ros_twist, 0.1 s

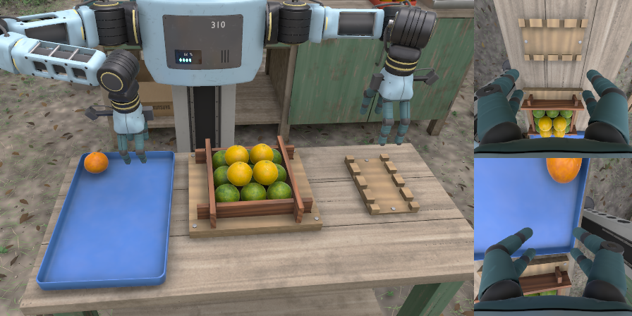R 311 -173 103, -15 1 -99, -99 0 15, 58, tips 19 -37 131, 19 37 131, -19 37 131, -19 -37 131. L 379 388 200, 0 0 -100, 100 1 0, 100, tips 19 58 131, 19 -58 131, -19 -58 131, -19 58 131. Base. Camera 1055 -17 692, -76 9 -65, 10 99 3

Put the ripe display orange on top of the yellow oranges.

right_twist: {linear: {x: -0.037, y: -0.209, z: -0.039}, angular: {x: 0.01, y: 0.12, z: 0.00}}
right_gripper: {position: 0.059}
right_thumb: {thumb_x: 0.000, thumb_y: 0.000, thumb_z: 0.000}
right_index: {index_x: 0.000, index_y: 0.000, index_z: 0.000}
right_middle: {middle_x: 0.000, middle_y: 0.000, middle_z: 0.000}
right_ring: {ring_x: 0.000, ring_y: 0.000, ring_z: 0.000}
left_twist: {linear: {x: -0.001, y: -0.003, z: 0.002}, angular: {x: 0.00, y: 0.00, z: 0.00}}
left_gripper: {position: 0.099}
left_thumb: {thumb_x: 0.000, thumb_y: 0.000, thumb_z: 0.000}
left_index: {index_x: 0.000, index_y: 0.000, index_z: 0.000}
left_middle: {middle_x: 0.000, middle_y: 0.000, middle_z: 0.000}
left_ring: {ring_x: 0.000, ring_y: 0.000, ring_z: 0.000}
cmd_vel: {linear: {x: 0.000, y: 0.000}, angular: {z: 0.00}}
